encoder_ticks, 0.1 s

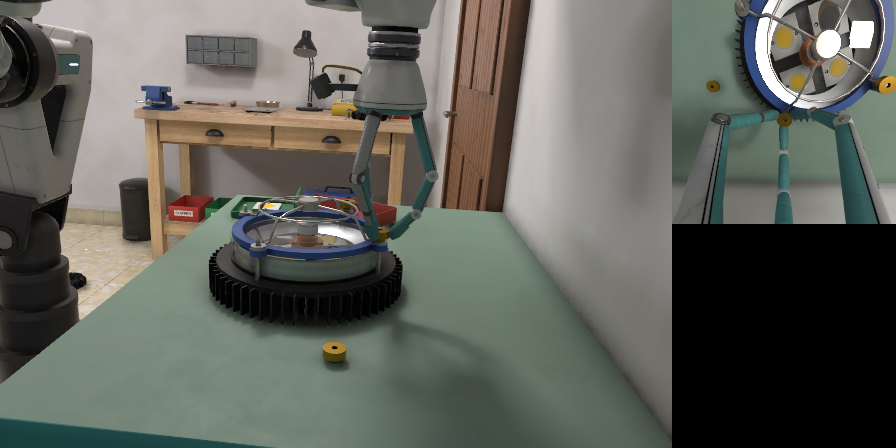R joints 122 46 -107 98 107 -89 -9, 634 -258 100, 0 0 -100, 52 85 0, 18, tips 0 -15 198, 14 9 199, -13 7 199. Torso joints 254. Base. Camera 612 -910 294, -5 96 -28, 100 7 4
3434,2575,830,3165,3260,1036,1943,18,0,-15,198,14,9,199,-13,7,199,254,0,0,2048

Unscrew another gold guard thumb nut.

3410,2580,864,3166,3247,1017,1510,3,0,-2,194,-6,-5,190,10,-1,190,254,0,0,2048
